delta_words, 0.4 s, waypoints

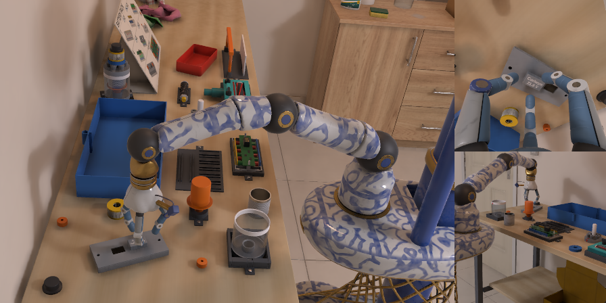R -118 932 1008, 0 100 -2, -90 -1 -43, 45, tips 0 -31 147, 26 15 146, -27 15 147. Base. Camera 994, 5 56 83, 100 -9 0

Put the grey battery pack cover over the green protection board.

R left 10 down 21 away 1 tipaway 1 open 1t500500500i500499500m500500500 B500500500
